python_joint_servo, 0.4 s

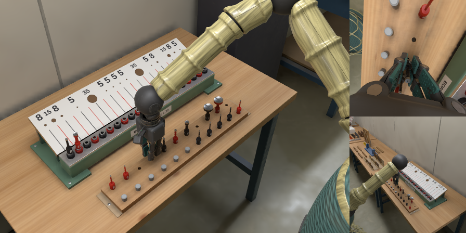R joints 128 22 42 106 -58 -55 -18, 716 -63 63, 1 1 -100, 97 -24 0, 13. Torso joints 520. Base. Camera 219 600 1043, 37 -61 -70, -85 -53 0
arm.servo_j([2.242, 0.377, 0.727, 1.842, -1.005, -0.954, -0.316])
arm.gripper.move(0.013)
torso.move(0.520)
base.move(0.000, 0.000, 0.000)

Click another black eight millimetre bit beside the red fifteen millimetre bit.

arm.servo_j([2.252, 0.352, 0.796, 1.710, -0.926, -1.078, -0.391])
arm.gripper.move(0.000)
